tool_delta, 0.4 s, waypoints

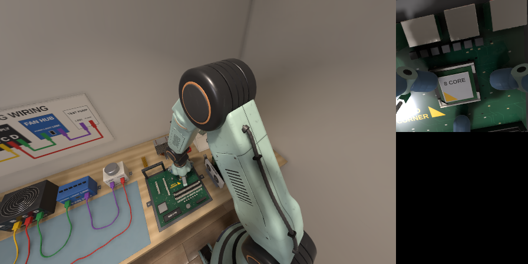R -81 672 343, 1 100 6, 97 1 -23, 55, tips 0 -34 136, 34 19 135, -29 17 135. Base. Camera 697, 0 70 71, 100 0 0

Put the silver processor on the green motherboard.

R500499493499500501503t500493503i494500499m500501500 B500500500
